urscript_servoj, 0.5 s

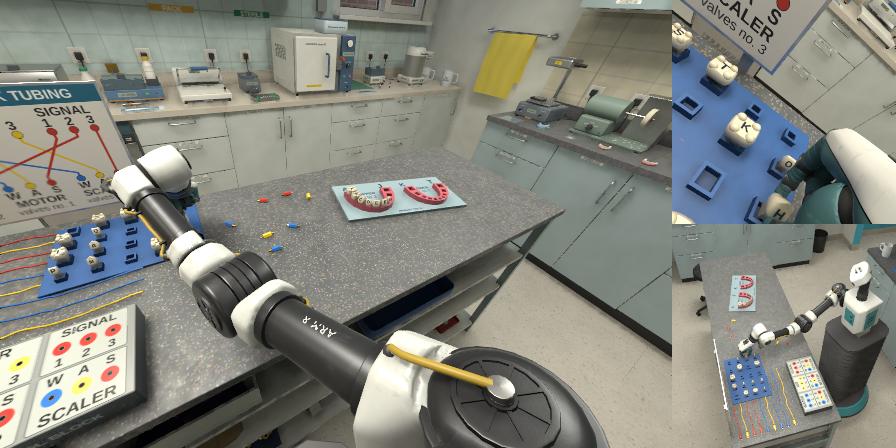R joints 71 -6 40 -16 -72 21, 754 -191 930, 0 0 -100, 96 -27 0, 9, tips 15 29 124, 15 61 126, 7 44 64, -9 41 57, -21 40 52. Torso joints 276. Base. Head -46 35. Camera 101 -65 1385, 51 -58 -63, -71 -70 7
servoj([1.2469, -0.1133, 0.7014, -0.2753, -1.2529, 0.3635])
rq_move(232)
set_thumb([0.015, 0.029, 0.124])
set_index([0.015, 0.061, 0.126])
set_middle([0.007, 0.044, 0.064])
set_ring([-0.009, 0.041, 0.057])
set_little([-0.021, 0.040, 0.052])
set_torso([0.276])
set_base([0.000, 0.000, 0.0000])
set_head([-0.7994, 0.6182])

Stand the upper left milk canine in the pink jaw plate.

servoj([1.2222, -0.0530, 0.9439, -0.1815, -1.4415, 0.2214])
rq_move(255)
set_thumb([0.016, 0.046, 0.119])
set_index([0.018, 0.045, 0.120])
set_middle([0.007, 0.045, 0.063])
set_ring([-0.010, 0.043, 0.056])
set_little([-0.021, 0.041, 0.051])
set_base([0.000, 0.000, -0.0004])
